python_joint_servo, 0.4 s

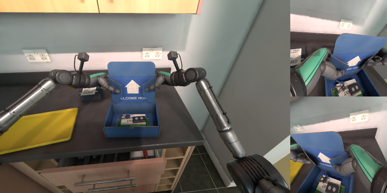R joints 38 21 -15 102 50 -71 47, 580 -70 172, 4 76 -64, 100 -5 0, 14, tips 15 32 124, 24 61 126, 7 61 126, -10 41 62, -22 39 57. L joints 57 42 -45 94 77 -51 49, 590 69 168, -5 -76 -65, -100 6 1, 25, tips 15 -25 125, 24 -65 125, 6 -65 125, -10 -40 67, -22 -39 59. Torso joints 303. Base. Head -6 33. Camera 118 -9 463, 80 -9 -60, -10 -99 1
right.servo_j([0.671, 0.360, -0.267, 1.774, 0.873, -1.240, 0.827])
right.gripper.move(0.014)
right.move_thumb(0.015, 0.032, 0.124)
right.move_index(0.024, 0.061, 0.126)
right.move_middle(0.007, 0.061, 0.126)
right.move_ring(-0.010, 0.041, 0.062)
right.move_little(-0.022, 0.039, 0.057)
left.servo_j([0.997, 0.730, -0.783, 1.637, 1.336, -0.890, 0.848])
left.gripper.move(0.025)
left.move_thumb(0.015, -0.025, 0.125)
left.move_index(0.024, -0.065, 0.125)
left.move_middle(0.006, -0.065, 0.125)
left.move_ring(-0.010, -0.040, 0.067)
left.move_little(-0.022, -0.039, 0.059)
torso.move(0.303)
base.move(0.000, 0.000, 0.000)
head.move(-0.105, 0.572)

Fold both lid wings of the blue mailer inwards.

right.servo_j([0.675, 0.357, -0.268, 1.767, 0.914, -1.245, 0.793])
right.gripper.move(0.011)
right.move_thumb(0.016, 0.033, 0.124)
right.move_index(0.023, 0.059, 0.125)
right.move_middle(0.007, 0.060, 0.125)
right.move_ring(-0.010, 0.041, 0.064)
right.move_little(-0.021, 0.039, 0.058)
left.servo_j([0.974, 0.763, -0.784, 1.706, 1.276, -0.873, 0.941])
left.gripper.move(0.022)
left.move_thumb(0.016, -0.029, 0.124)
left.move_ring(-0.011, -0.041, 0.069)
left.move_little(-0.021, -0.039, 0.059)
